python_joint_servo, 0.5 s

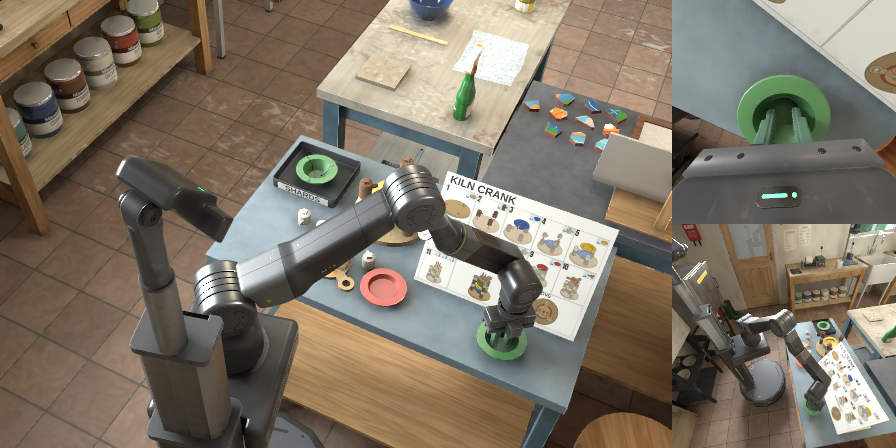R joints 64 68 60 0 52 -87, 281 -601 26, 0 0 -100, 40 -92 0, 23. Torso joints 520. Base. Camera -767 -372 1531, 65 12 -75, 21 -98 3
arm.servo_j([1.115, 1.183, 1.043, -0.003, 0.914, -1.520])
arm.gripper.move(0.023)
torso.move(0.520)
base.move(0.000, 0.000, 0.000)

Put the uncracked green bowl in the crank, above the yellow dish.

arm.servo_j([1.114, 1.175, 1.048, -0.003, 0.919, -1.510])
arm.gripper.move(0.038)
